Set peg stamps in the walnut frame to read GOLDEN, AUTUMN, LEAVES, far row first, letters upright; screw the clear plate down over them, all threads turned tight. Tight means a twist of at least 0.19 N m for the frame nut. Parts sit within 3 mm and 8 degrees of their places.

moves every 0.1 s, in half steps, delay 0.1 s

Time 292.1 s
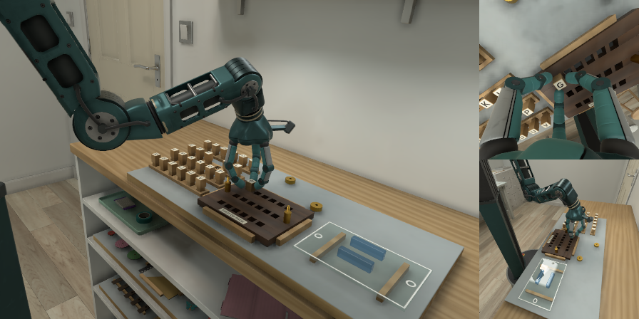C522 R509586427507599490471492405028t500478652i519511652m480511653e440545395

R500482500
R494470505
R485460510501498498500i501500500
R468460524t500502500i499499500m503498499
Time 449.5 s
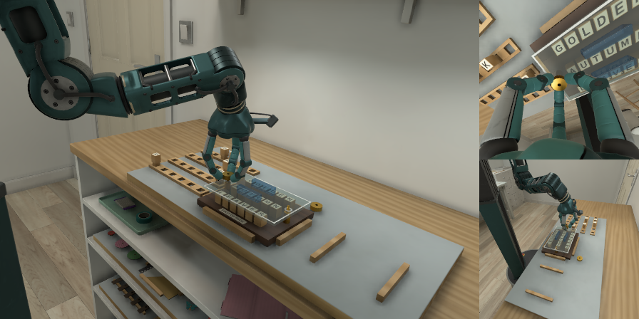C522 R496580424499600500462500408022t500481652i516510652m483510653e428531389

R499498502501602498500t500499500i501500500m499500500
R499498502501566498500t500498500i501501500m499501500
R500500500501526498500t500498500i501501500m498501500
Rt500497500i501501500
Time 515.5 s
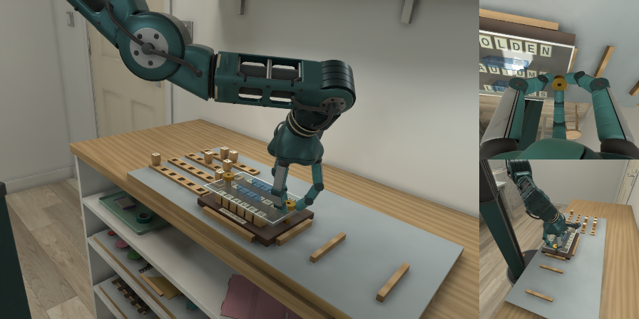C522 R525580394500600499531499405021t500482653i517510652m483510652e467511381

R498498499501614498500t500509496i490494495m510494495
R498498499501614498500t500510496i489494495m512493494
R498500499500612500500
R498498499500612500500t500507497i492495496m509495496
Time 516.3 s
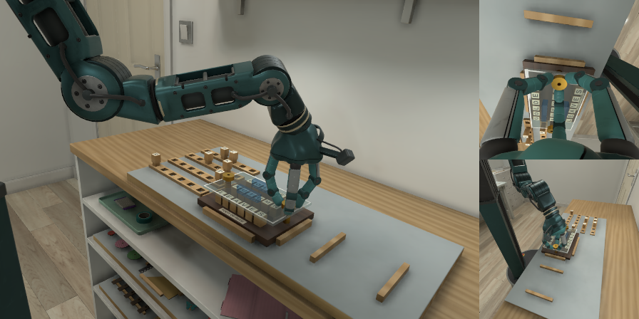C522 R525580394499600500406500465024t500480653i518510653m483510653e444529384

R499500498500398500500t500498500i502501500m497501500
R501500498500388500500t500498499i503502500
R502500501500388500500i502501500
R502500501502388501500i500500499
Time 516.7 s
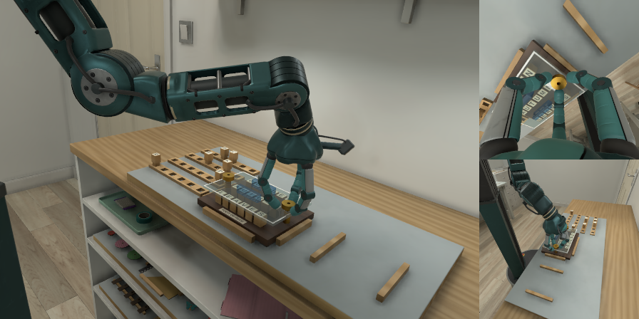C522 R525580394500600499454499411029t500477653i521512653m480511653e449526381

R502498501502388501500t500499500
R501498498500388500500t500503500i497498500m503498500
R500500500500388500500t500505500i497498501m505497500
R500500500499396502500t500505500
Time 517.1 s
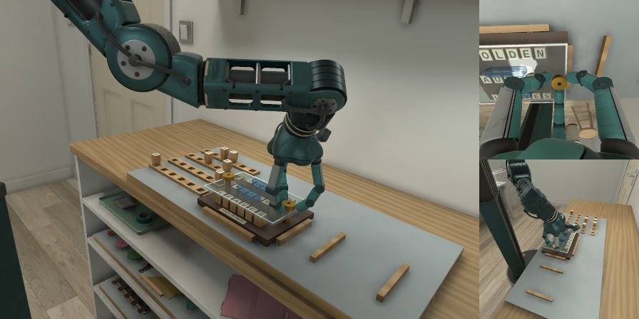C522 R525580394501600499533499406027t500478652i519511652m481511653e463515380

R499498502499434502500t500505500i495497500m505497500
R499498502499482502500t500503499i497498498m503498498
R500498500500542500500t500505497i492496496m508495495
R500500500501588498500t500508496i488493494m513493493
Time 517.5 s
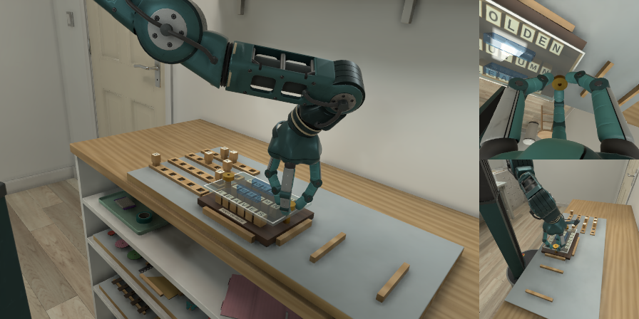C522 R525580394500600499563500423024t500480653i518510653m483510654e473505382

R500500500501608498500t500509496i489494494
R500498500500612500500
R500498500500612500500
R498498499501612498500
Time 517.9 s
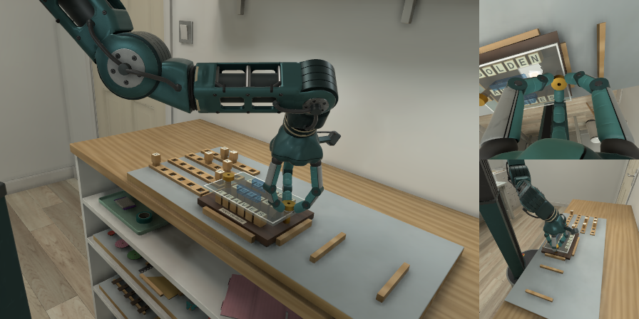C522 R525580394499600499490499400021t500481652i517510652m484509653e460518380

R498498499501612498500i490495495
R498498499501612498500t500506497i493496496m509495495
R498498499501612498500t500502499i497499499m503498499
R498498499501604498500t500499500i501500500m499500500
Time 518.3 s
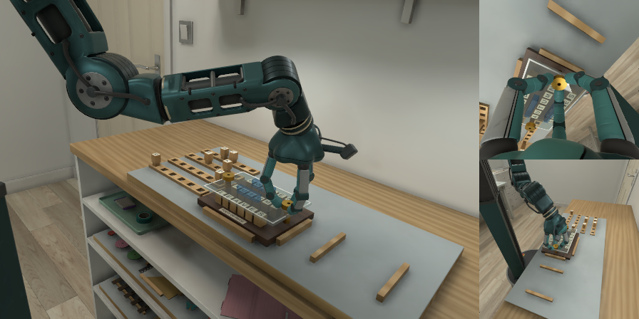C522 R525580394500600500420500440022t500480652i517510652m484509652e447527382

R499498502501566498500t500499500i501501500m499501500
Rt500499500i502501500m498501500
Rt500498500i502501500m498501500
R500502500498500501500t500498500i502501500
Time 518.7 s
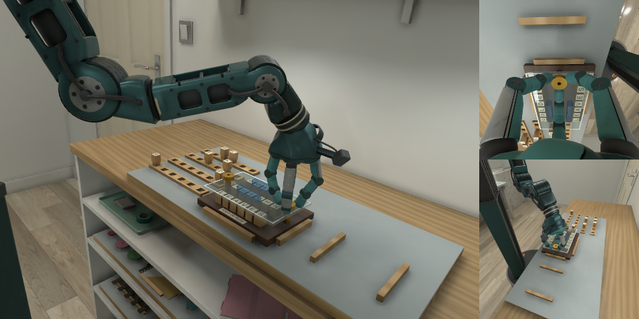C522 R525580394501600501403501475026t500479653i519511652m482511653e442529385

Rm498501500
R498500501500500500500t500499500
hold
hold
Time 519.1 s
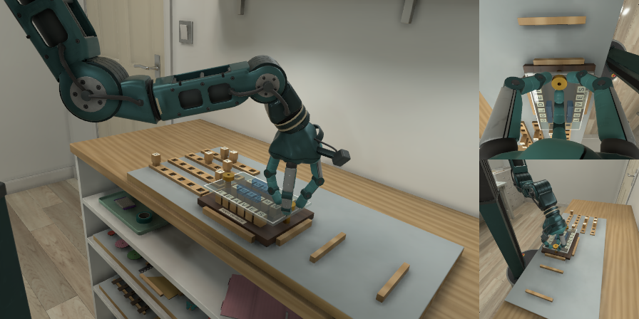C522 R525580394501600500403500475030t500477653i520512652m480512653e442529385

R500500500499454502500
R500500500499408502500
R502500499500390500500
R502500499502388501500
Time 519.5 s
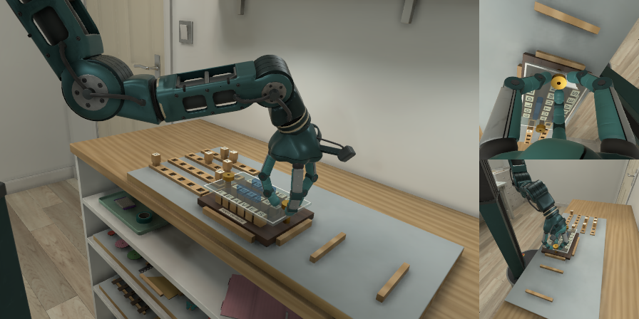C522 R525580394500600499422499438030t500477653i520512652m480512653e445528384

R502498499502386501500
R502498499502388501500
R500498500502388501500
R500498500499388502500t500503500i498499500m504498499
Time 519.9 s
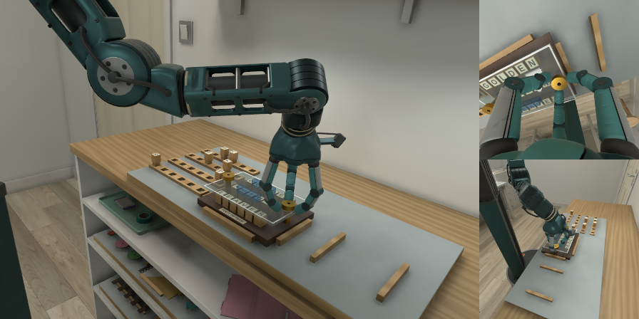C522 R525580394500600499493499400030t500477653i520512652m480512653e456521380

R502498501499388502500t500506500i496498500m506497499
R501498502501396502500
R499498502502434501500t500501500i496498500m504497500
R498498501500482500500t500503499i498499499m503498499
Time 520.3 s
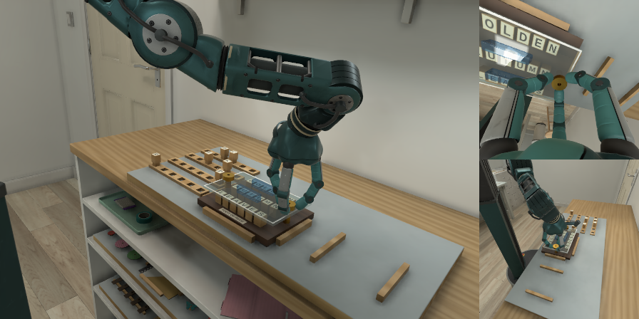C522 R525580394500600500564500423024t500480653i518511653m482510653e472507381

R500500500500542500500t500506497i493496497m508495496
R500502500500588500500t500510495i489494494m512493493
R500500500500608500500m513493493
R498500499500612500500t500509496
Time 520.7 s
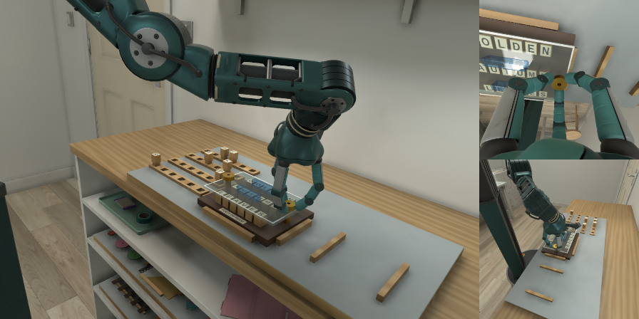C522 R525580394500600500531500405021t500481652i517510652m484509652e467511380

R498500499501614498500
R498498499501612498500
R498498499501612498500
R498500499500612500500t500506498i492496497m508495496
